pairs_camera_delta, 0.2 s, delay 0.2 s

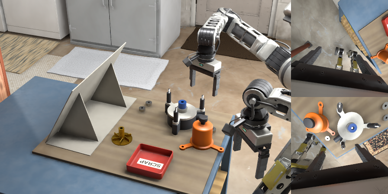R 221 -35 1552, 2 85 52, -71 -36 61, 95. L 278 170 1109, 1 85 52, -31 -50 81, 110. Base. Camera 963, -1 -85 -52

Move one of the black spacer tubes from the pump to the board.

R: position x=+2 y=+6 z=+27 rotation rx=+0.4 ry=-0.1 rz=-0.2 | L: position x=+0 y=+0 z=+0 | base forward=+0 left=+0 turn_left=+0.0
